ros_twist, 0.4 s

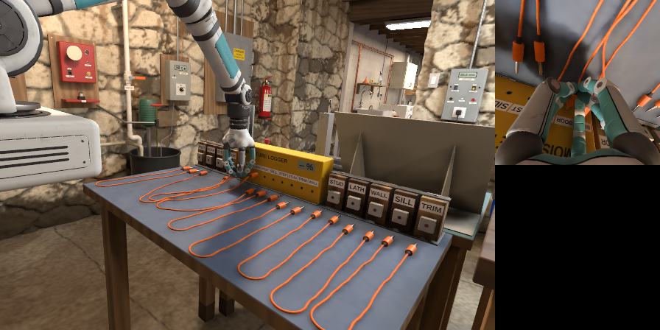R 694 139 809, 6 0 -100, 52 86 3, 7, tips 0 -12 144, 14 -4 146, 4 6 143, -5 15 146, -16 -8 147. Base. Camera 4 -519 1074, 72 65 -24, 68 -74 6

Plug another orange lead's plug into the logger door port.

twist: {linear: {x: 0.011, y: -0.001, z: 0.003}, angular: {x: 0.00, y: -0.19, z: 0.00}}
gripper: {position: 0.000}
thumb: {thumb_x: 0.000, thumb_y: -0.001, thumb_z: 0.003}
index: {index_x: 0.002, index_y: -0.001, index_z: 0.003}
middle: {middle_x: 0.002, middle_y: 0.003, middle_z: 0.004}
ring: {ring_x: -0.003, ring_y: 0.002, ring_z: 0.003}
little: {little_x: -0.003, little_y: 0.001, little_z: 0.004}
cmd_vel: {linear: {x: 0.000, y: 0.000}, angular: {z: 0.000}}
